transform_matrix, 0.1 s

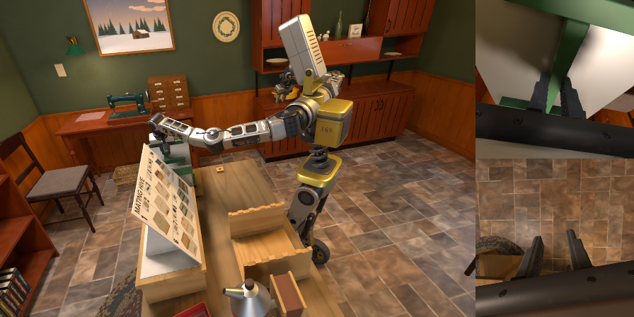R 395 -410 274, 35 -20 -91, -50 -87 0, 34. L 622 399 222, 29 -27 -92, 68 74 0, 18. Base. Camera -337 1102 826, 51 -69 -51, -82 -57 -5
right matrix: 0.793 -0.497 0.353 0.395 -0.456 -0.868 -0.197 -0.410 0.405 -0.005 -0.914 0.274; gripper: 0.034
left matrix: -0.678 0.677 0.287 0.622 0.623 0.736 -0.265 0.399 -0.391 -0.001 -0.920 0.222; gripper: 0.018
base: 0.000 0.000 0.000

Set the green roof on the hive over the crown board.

left gripper: 0.043
